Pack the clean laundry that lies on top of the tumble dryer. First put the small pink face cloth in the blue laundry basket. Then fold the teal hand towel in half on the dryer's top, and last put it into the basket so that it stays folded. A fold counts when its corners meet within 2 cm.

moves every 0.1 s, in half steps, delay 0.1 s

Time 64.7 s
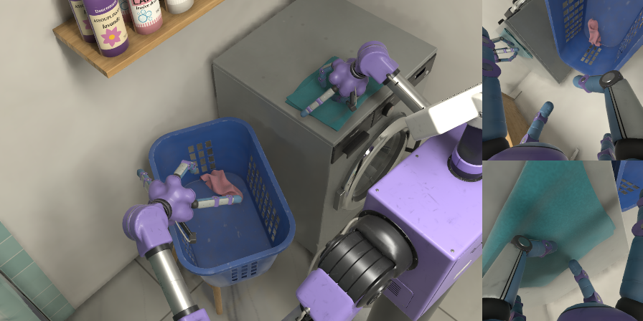C554 R558834560464586535439450561038t500473678i646500658m500530678r354500658 L449806451527557577481582446059t500539679i644500660m500461679r356500660

R485502448t500495502
R485502448
R485502448t500494502
R486502452t500494503
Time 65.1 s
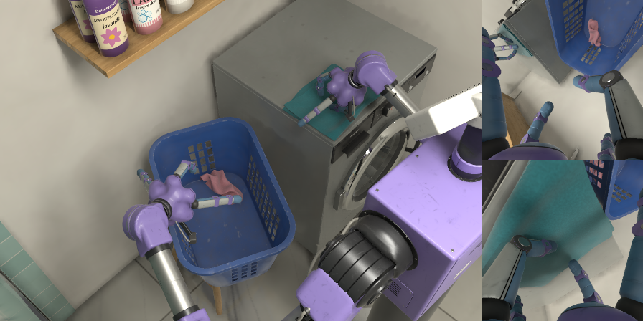C554 R555834549463586535439449561038t500472678i646500658m500530678r354500658 L449806451527557577481582446059t500539679i644500660m500461679r356500660

R487504458
R492504475
R498504490
Rt500494502
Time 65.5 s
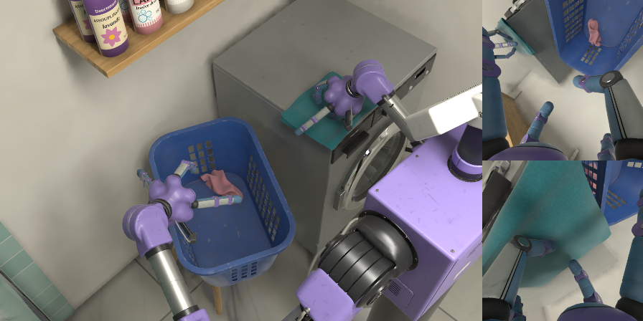C554 R553834541463586535439449561039t500472678i646500658m500530678r354500658 L449806451527557577481582446059t500539679i644500660m500461679r356500660

hold
Rt500493503
hold
R502502500t500490503m500502501 L502502501t500495500m500504500
R502486500m500502500 L515510519504508501500
R500468500t500490502 L531520540509516502500t500495500m500505500
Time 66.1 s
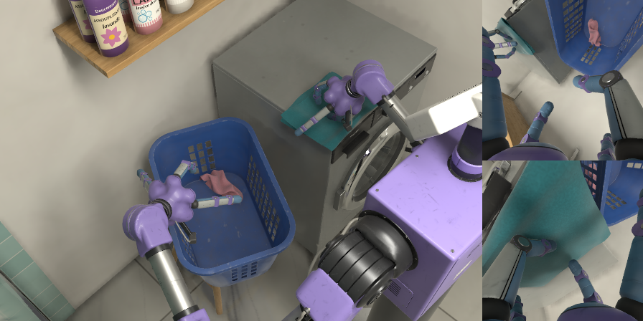C554 R553834541463586535439449561040t500471679i646500658m500530679r354500658 L450806451527557577481582446058t500538679i644500660m500461679r356500660

R500458500 L541528556511520501500t500496500m500505500
R501454496t500501499 L546532561511520501500t500493497i501500499m500510496r499500499
R511466470508492508500t500505498 L552534565511520501500t500499500i502500498m500502500r498500498
R520484441517484518500t500506498 L557536570511520501500i503500497r497500497
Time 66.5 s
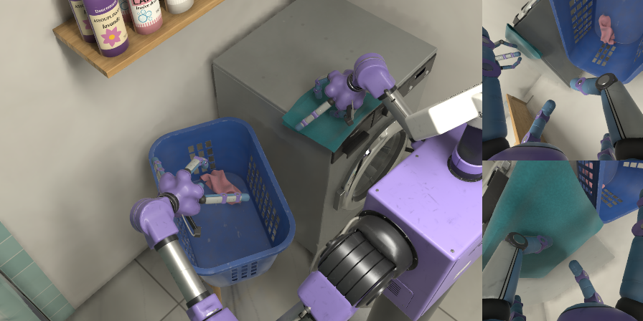C554 R553827540464586535439449561051t500461681i646500658m500532678r354500658 L456810460536553577475585454047t500533679i644500660m500466679r356500660

R528494423522482523500t500504499 L559534572509520504500i504500496r496500496
R527496419522482523500 L557536572509520504500
R525502419522480521500 L555536573509520502500i504500496r496500496
R525508419521480519500 L558536574509518502500
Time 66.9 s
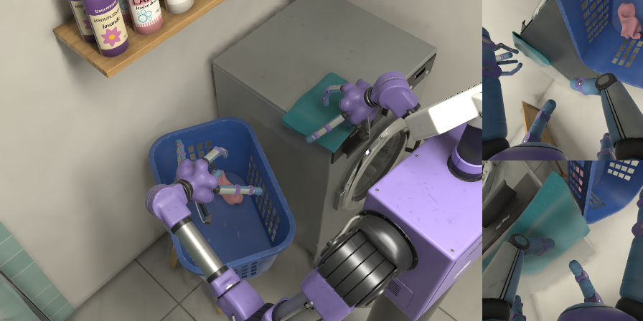C554 R557823528450576541440436548045t500467679i646500658m500532678r354500658 L469817475547547575467588465045t500532679i643500660m500468679r357500660

R524522424519480518500 L558538576509518502500i503500497
R523538426519482518500 L560540576509520502500r495500496
R521544437520484515500 L561538577509520504500
R517542446522486513500 L560536576509520504500i503500497r497500497
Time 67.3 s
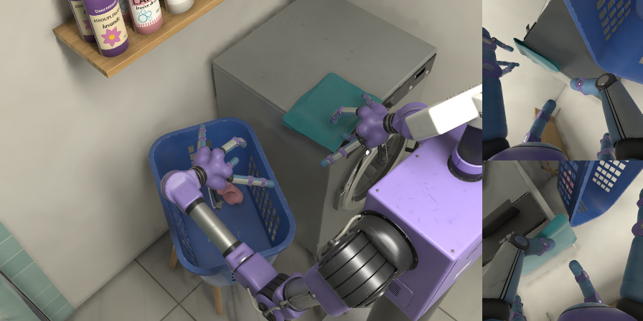C554 R562827510434561544445421527045t500468679i646500658m500532678r354500658 L483827493559541570461590479045t500532679i642500661m500468679r356500660

R514542459523488511500 L560534574507520504500
R513542470525492510500 L559534572507518504500r501500500
R514542480525496508500 L558530568507518504500i503500497
R511540487523498509500 L558526566507518504500
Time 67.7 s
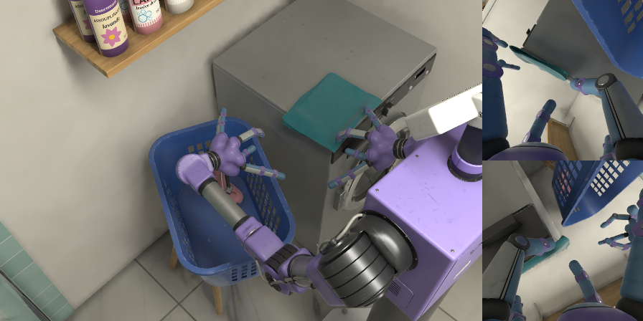C554 R565835502427548548449414508045t500468679i646500658m500532678r354500658 L496834509568538562457590492045t500532679i641500662m500468679r354500657

R509528494516500506500 L553522561509518504500i503500497r499500500
R506512499 L549520556509518504500i503500497r500500501
L543518549507516504500i506500494r500500501
R500502500 L540514546508514506500
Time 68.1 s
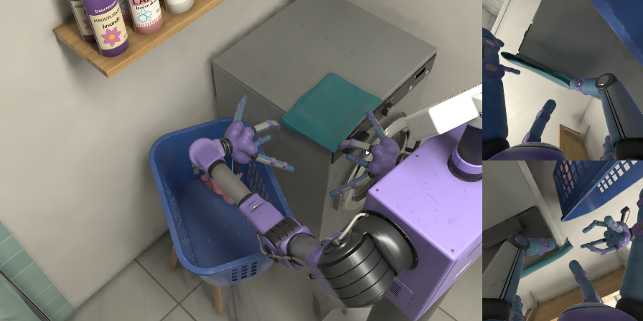C554 R567840500425539553453412498045t500468679i646500658m500532678r354500658 L508839522576535554455589505045t500532679i639500663m500468679r353500657

L528508528505510505500i507500494
L511502512
Li503500497
Li503500497
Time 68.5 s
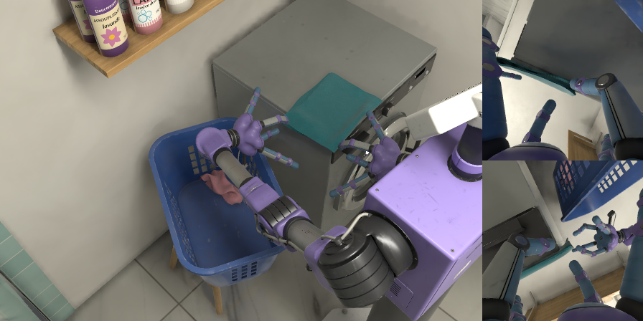C554 R567841500425539553453412498045t500468679i646500658m500532678r354500658 L515841528580535549454588512045t500532679i642500661m500468679r355500659

Lt500502500i503500497m500497500
R489502505502500500500 L507506504t500505500i503500497m500495500
R474506511501500498500 L521516511i505500496
R465506515501500498500 L529518515i503500497
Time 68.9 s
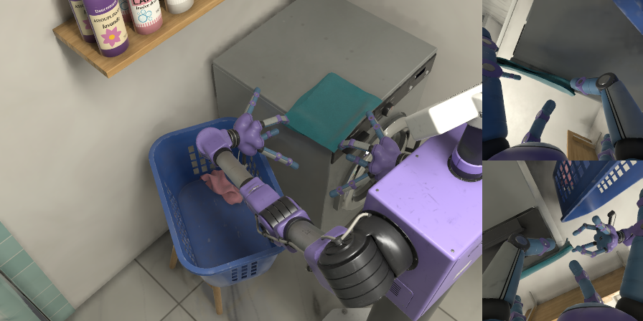C554 R566841500425539553453412498045t500468679i646500658m500532678r354500658 L515841528579535550453588512049t500534679i642500661m500466679r355500659

R467502517 L529516517i505500496
R471500518 L529508517i505500496
R476502518 L527504516i504500496
R485500512 L524502514i501500499
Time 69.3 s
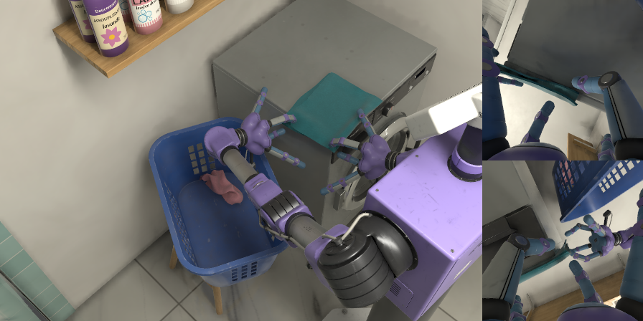C554 R559842504425539554452412497045t500468679i646500658m500532678r354500658 L521844532579535550454588512055t500537679i645500659m500463679r355500659

R493500506 L524500514i501500499
L517500512i503500497
Li503500497
L500500500r498500498
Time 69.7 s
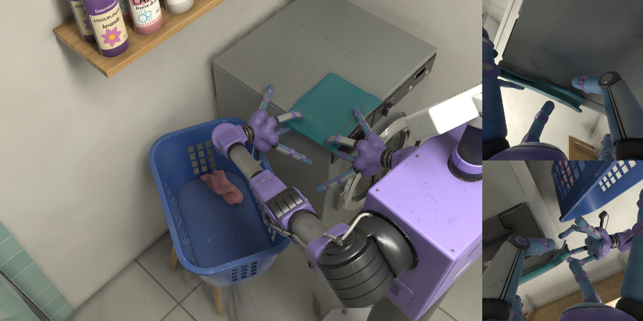C554 R557842506425539553452412497045t500468679i646500658m500532678r354500658 L526845535579535550454588512055t500537679i644500659m500463679r355500659

hold
hold
Rt500502500m500498500 L498498500t500497500i502500498m500502500r498500498
Rt500505500m500496500 L500496500t500495500m500505500r498500498
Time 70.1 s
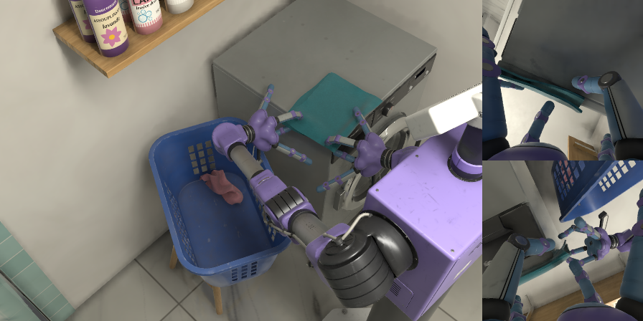C554 R557842506425539553452412497045t500468679i646500658m500532678r354500658 L526845535579535550453588512055t500537679i644500660m500463679r356500659

R500498500 L500496502t500495500
Rt500505500m500496500 L502496500t500495500m500505500
Rt500505500m500496500 L500496500t500495500m500505500
Rt500505500m500496500 L500496500t500495500m500505500
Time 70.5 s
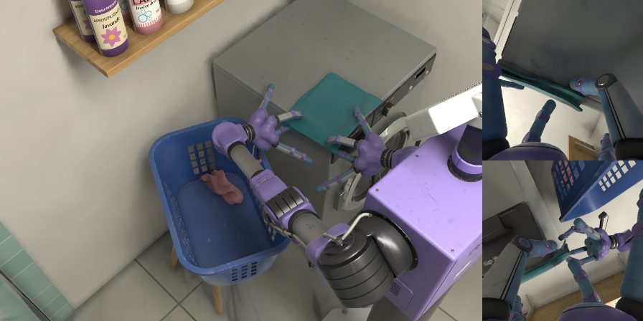C554 R557841506425539553452412497037t500472679i646500658m500529679r354500658 L526844535579535550453588512046t500532679i643500660m500467679r357500660

R500498502t500505500m500495500 Lt500495500m500505500
Rt500505500m500495500 L500496500t500495500m500505500
Rt500505500m500495500 L500494500t500495500m500505500
Rt500505500m500495500 Lt500495500m500505500
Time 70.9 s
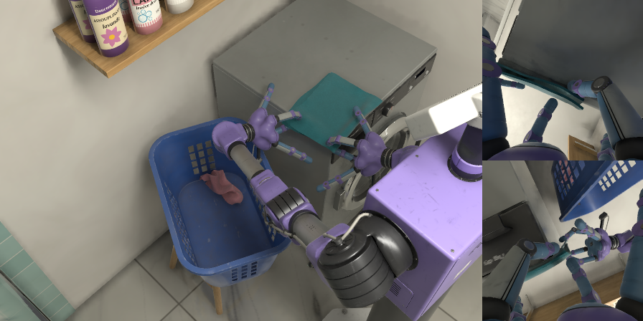C554 R557841506425539553452412497025t500479679i646500658m500523679r354500658 L526843535579535550453588512032t500525679i643500660m500473679r357500660

R500498500t500505500m500495500 L500496500t500495500m500505500
Rt500505500m500495500 L500496502t500495500m500505500
R500498500t500505500m500495500 L500494502t500495500m500506500
Rt500505500m500494500 L500494500t500495500m500506500
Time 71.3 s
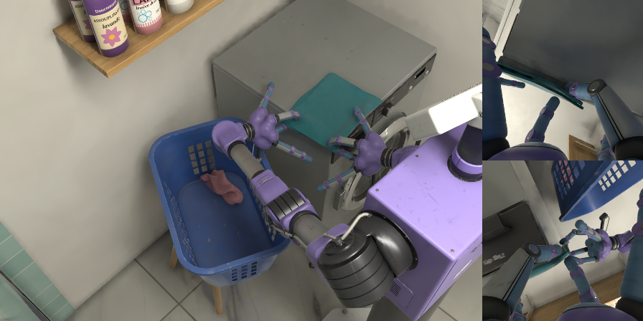C554 R557841506425539553452412497013t500485679i646500658m500518679r354500658 L526842535579535550453588512020t500519679i643500660m500479679r357500660

Rt500505500m500494500 L502496500t500494500m500506500
R500498500t500506500m500493499 L502496500t500494500m500506500
Rt500506499m500491498 L500496500t500494499m500507499
Rt500508500m500490499 L500496500t500494500m500508499
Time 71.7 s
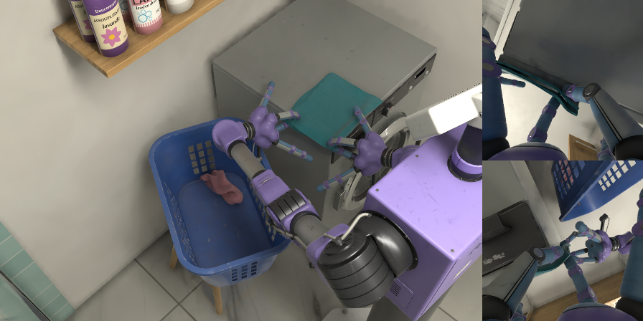C554 R557841506425539553452412497006t500489680i646500658m500515681r354500658 L526841535579535550453588512009t500513679i643500660m500484680r357500660

Rt500509495i499500501m500485492r501500501 Lt500493499m500509498
Rt500524486i494500505m500466478r504500504 Lt500492499m500504498
Rt500536476i492500506m500452461r507500506 L500500500t500489494i502500498m500516492r498500498
Rt500538475i492500506m500450458r509500507 Lt500477485i499500500m500534478r501500501
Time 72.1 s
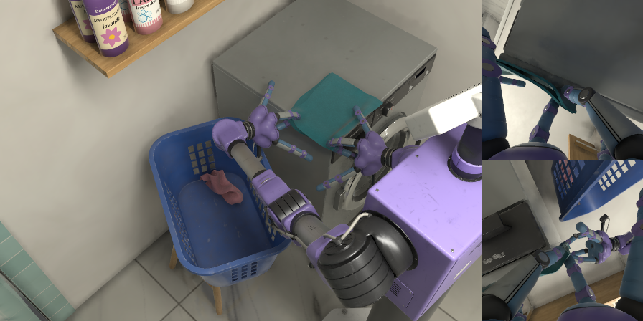C554 R557841506425539553452412497002t500492681i644500659m500513682r355500658 L526840535579535550453588512005t500510682i643500660m500486682r357500660

Ri492500506r510500507 Lt500468476i496500503m500548463r505500504
Ri492500506r506500505 Lt500465474i493500505m500550459r508500506
Rt500536474i492500505r502500502 Lt500466474i494500504r509500507
Ri492500505 Li497500502r508500506
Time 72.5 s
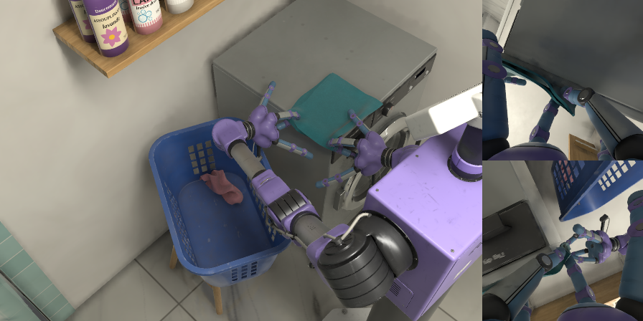C554 R557841506425539553452412497000t500495681i634500667m500514682r371500671 L526840535579535550454588512002t500508680i634500667m500487681r362500664

Ri492500505r501500500 Li499500500r508500505
Ri492500505 Lr505500503
Ri491500505 Lr504500503
R498496500498500500500i492500504 L498496500498500500500r506500503
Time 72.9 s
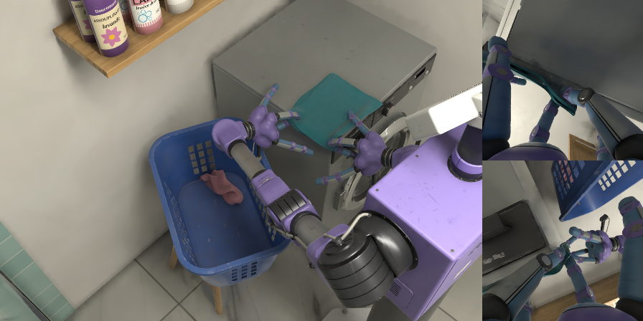C554 R557841506425539553452412497000t500495681i624500673m500514682r375500673 L526840535579535550454588512001t500508680i625500674m500487681r372500671

R492484502490502501500i494500503r495500497 L494486500491498498500r505500503
R486472503479504499500 L487474499484496496500r499500499
R483458504473506501500i498500501 L481462497478492493500i506500496
R479450505469508502500 L475452498475490492500
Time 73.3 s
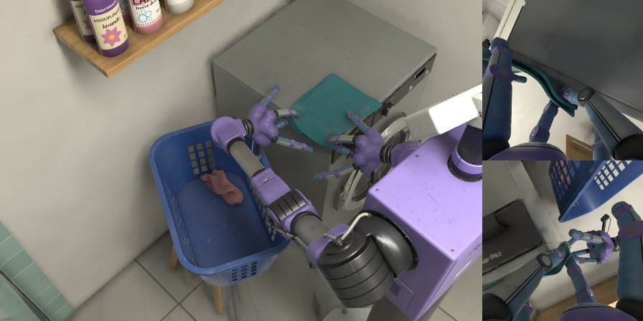C554 R555838506426543551452412504000t500495681i617500677m500514682r374500673 L525838535579537549455589506001t500508680i623500675m500487681r380500677

R477446506466510503500 L474448496473490492500
R475446506466510503500 L472446497471488493500i505500497
R477446506465510501500 L474446496471486493500
R477446506465510501500 L474448496474486494500
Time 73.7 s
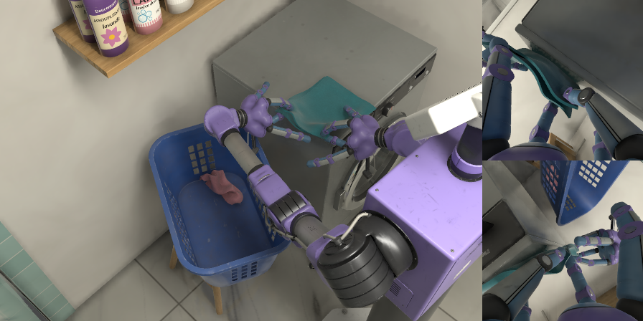C554 R551827507428553545455415528000t500495681i616500677m500513682r372500671 L519827534577542548460590484001t500508680i625500674m501487681r376500674

R475444508465508501500 L474448496474486496500
R471444507467504498500 L468444496479484499500
R457436509470498497500 L452436491485480506500
R443430510475494498500 L436430485491478513500
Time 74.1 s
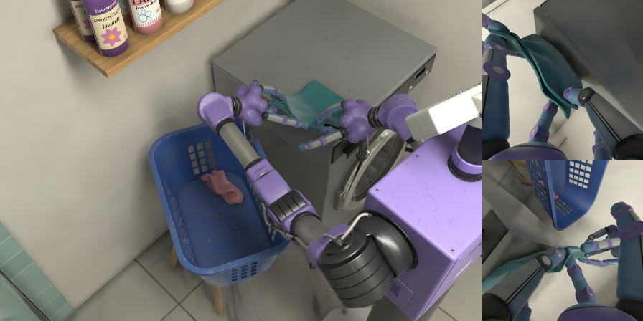C554 R546816508430563535457425551000t500495681i616500677m501513682r371500671 L513816533572549548466586463001t500508680i629500671m502488681r376500674

R435426512479490497500 L427426481498476517500
R431424513481486497500 L423424482502476522500
R429424514483482496500 L421424483504474524500
R428432516484480496500 L419430483504474524500m497548460
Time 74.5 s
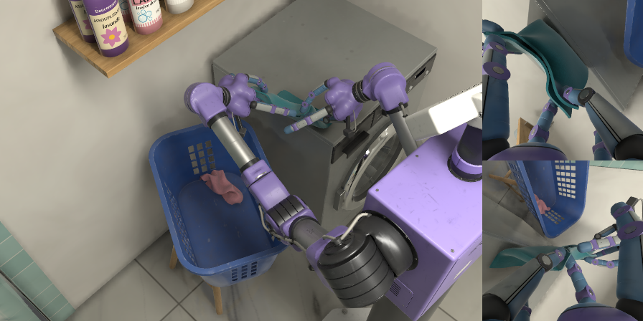C554 R533801510430568520453435560000t500495681i616500677m501513682r371500671 L498801530556559558463581454001t500509680i629500671m503488681r376500674

R422448520488478493500 L415452480504474524500
R413470524493476489500 L407472482506472523500
R406490530499472488500 L403494483506472523500
R401504533503470487500 L397510483504472524500
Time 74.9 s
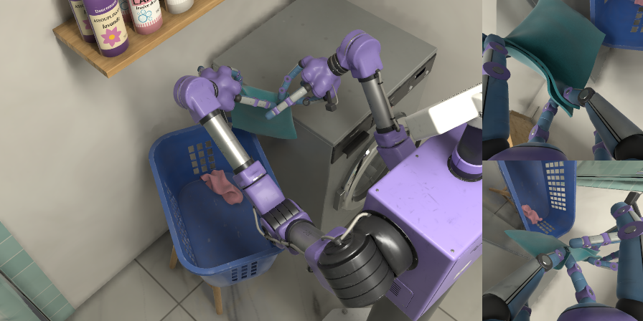C554 R519790512431572504443442558000t500495681i616500677m501513682r371500671 L481790527535564568459576449001t500509680i629500671m503488681r376500674

R400512536507472486500 L397518485504472526500
R399514534513474486500 L400522486506472525500
R402520537519476487500 L404528489505474528500
R409528541524478488500 L415534497503476528500
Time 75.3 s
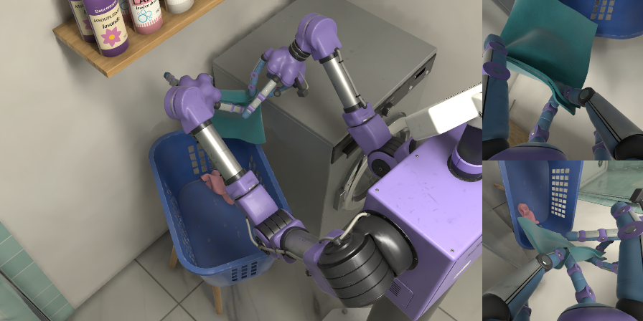C554 R495791520441580491424448539000t500495681i616500677m500513682r371500671 L456793523506566575457570442001t500509681i629500671m503489681r376500674

R419538547528482489500 L426544508503480528500
R424544550531484492500 L436550514503482528500
R430546551532486494500 L442552515501482529500
R440544548532488494500 L450548515499482527500
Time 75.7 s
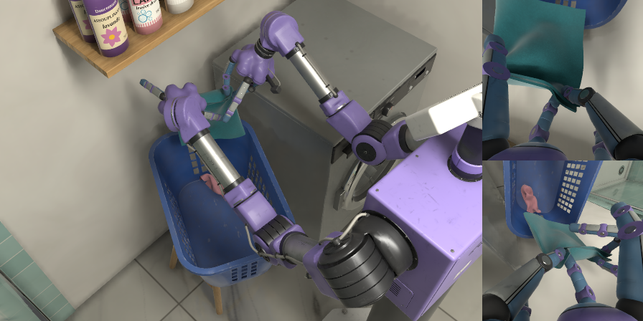C554 R479798528449586496416450521000t500494681i616500677m500513682r371500671 L440800524485564576454563438001t500509681i629500671m503489681r376500674

R450536537530488495500 L460542512500486525500
R464528528526490498500 L471532509501488520500
R484516517 L487518505499492513500
R498506509508500500500
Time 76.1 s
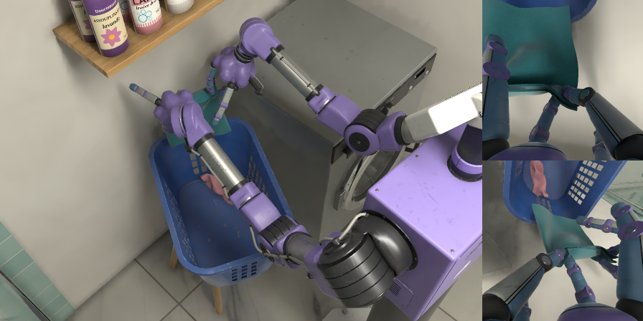C554 R466806538453588508412453500000t500494681i616500677m500513682r371500671 L428809526465559573450554432001t500510681i629500671m502489680r376500674

hold
hold
hold
hold
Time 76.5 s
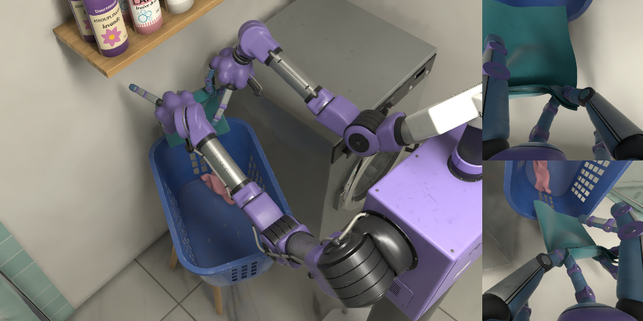C554 R465807539453587511412453498000t500494681i616500677m500513682r371500671 L428810527463559572450552431001t500510681i629500671m502489680r376500674

R502500500500500500500
hold
hold
hold
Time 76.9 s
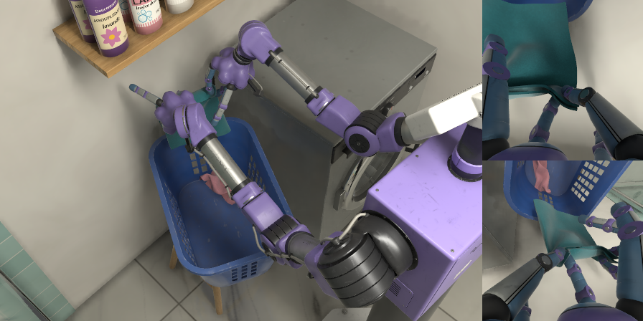C554 R465807538452587510412452498000t500494681i616500677m500513682r371500671 L428810527463559572450552431001t500510681i629500671m502489680r376500674

hold
hold
hold
hold
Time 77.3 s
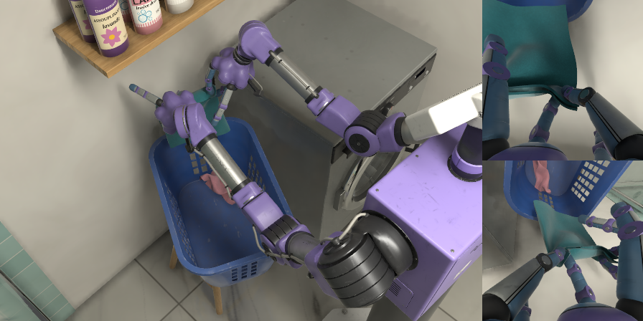C554 R465807539452587510412452498000t500494681i616500677m500513682r371500671 L428810527463559572450552431001t500510681i629500671m502489680r376500674

hold
hold
hold
hold
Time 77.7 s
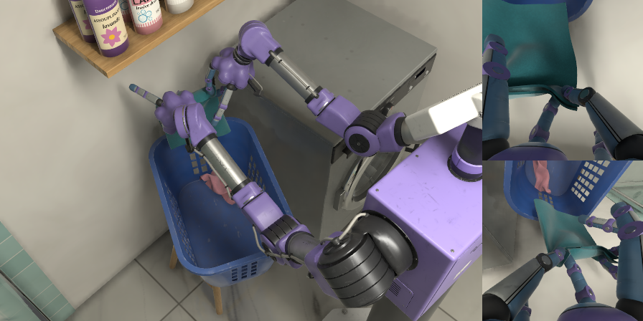C554 R465807539452587510412452498000t500494681i616500677m500513682r371500671 L428810527463559572450552431001t500510681i629500671m502489680r376500674

hold
hold
hold
hold
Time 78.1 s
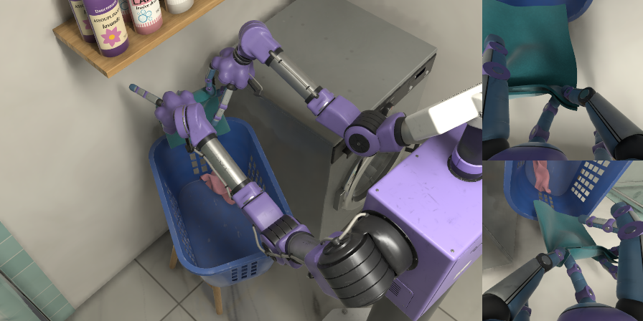C554 R465807539452587510412452498000t500494681i616500677m500513682r371500671 L428810527463559572450552431001t500510681i629500671m502489680r376500674

hold
hold
hold
hold
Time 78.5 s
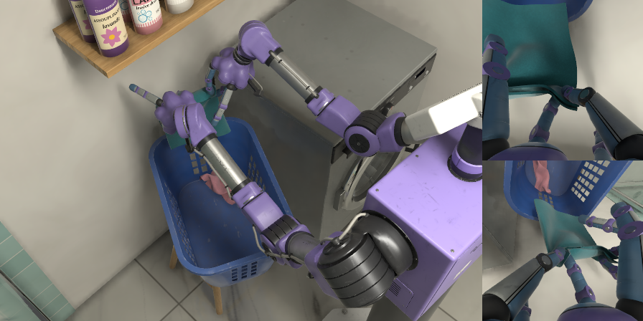C554 R465807539452587510412452498000t500494681i616500677m500513682r371500671 L428810527463559572450552431001t500510681i629500671m502489680r376500674

hold
hold
hold
hold
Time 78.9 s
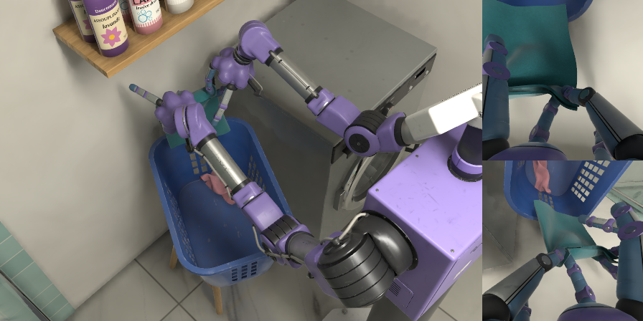C554 R465807539452587510412452498000t500494681i616500677m500513682r371500671 L428810527463559572450552431001t500510681i629500671m502489680r376500674

hold
hold
R500520506502502501500 L497520503
R499540511 L496544507
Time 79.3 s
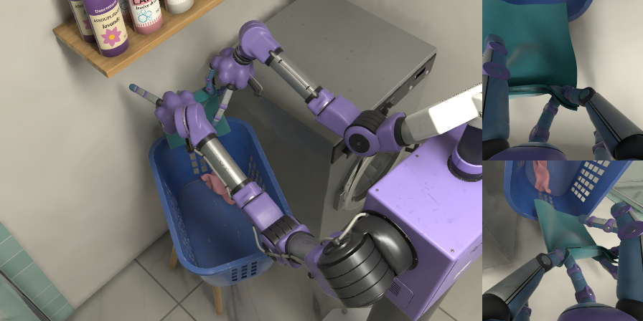C554 R465807539452587510412452498000t500494681i616500677m500513682r371500671 L428810527463559572450552431001t500510681i629500671m502489680r376500674

R498566515 L493572514
R496582517502502500500 L494586516
R494594518 L492596517502500501500
R494594518502502501500 L492596517
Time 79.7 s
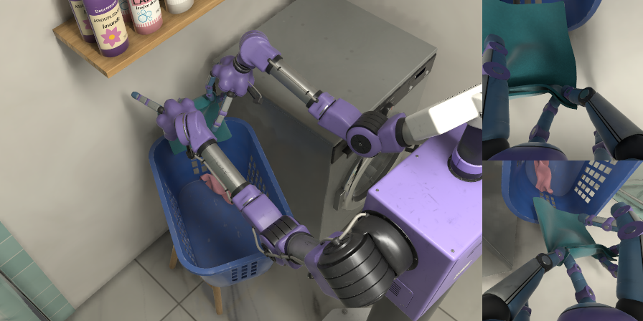C554 R465817541452587511412452499000t500494681i616500677m500513682r371500671 L427820529463559572450552431001t500510681i629500671m502489680r376500674

R495592520 L492598517
R495594520504502501500 L492596518500500500500
R495588520504504501500 L494594516
R496584516505504503500 L494586516
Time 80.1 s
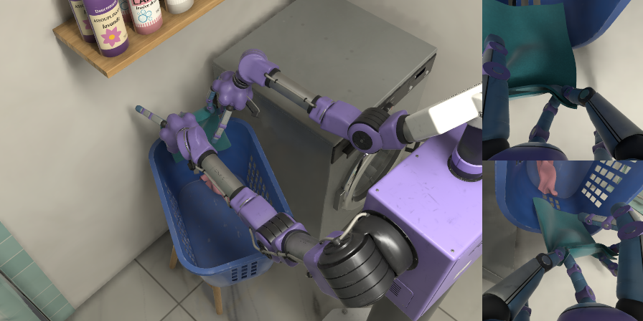C554 R463839545452587513412452499000t500494681i616500677m500513682r371500671 L426844534463558573449553432001t500510681i629500671m502489680r376500674

R499574513503504503500 L496578509498500500500
R501568506500504502500 L499570502496500499500
R502558500500504502500 L503566495493500498500
R510558481494504500500 L509568477491502498500
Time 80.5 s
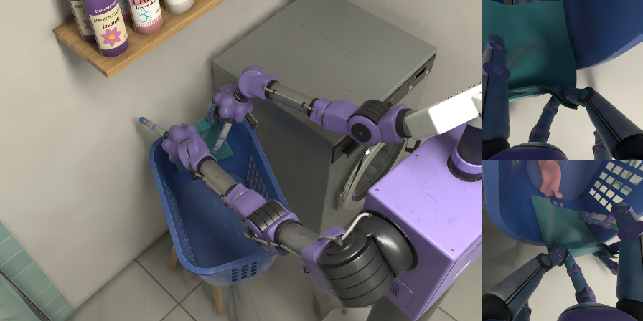C554 R462854548451586515413451500000t500494681i616500677m500513682r371500671 L425859536464558572449553432001t500510681i629500671m502489680r376500674

R515556461487504497500 L514572457487506497500
R519550446484504496500 L520576441482510494500
R522546439483504496500 L523568436480510493500
R524542432476504496500 L527560429477510491500
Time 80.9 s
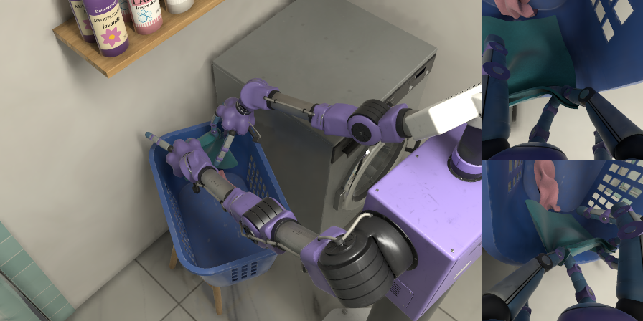C554 R464865542452587510413451505000t500494681i616500677m500513682r371500671 L427873530467564569448549430001t500510681i629500671m502489680r376500674

R526536430470506495500 L528552423475512490500
R527536427468506496500 L527550421473512490500
R528542425468506496500 L528552423473512490500
R526550432468506496500 L527560429475510492500
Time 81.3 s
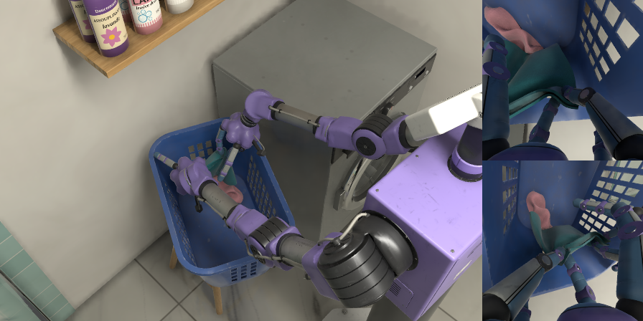C554 R469874525455589495412457518000t500494681i616500677m500513682r369502670 L434887513478579558445539426001t500510681i629500671m502489680r376500674

R520548441472506497500 L526566438475510492500
R519548452477506498500 L520562450478508493500
R513540464481504497500 L515548461480508495500m498546461
R508528475486504495500 L511536470483506496500
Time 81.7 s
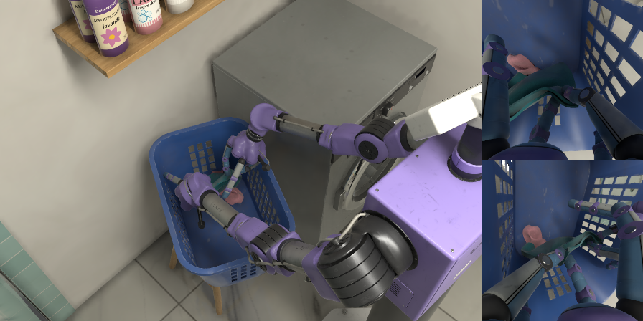C554 R474885512457588479412463529000t500494681i616500677m501513682r371500671 L440900499487588545442530424001t500510681i629500671m502490680r376500674

R506518482489504497500 L508526482484504496500
R505510488493502498500 L505514488
L501504496
hold
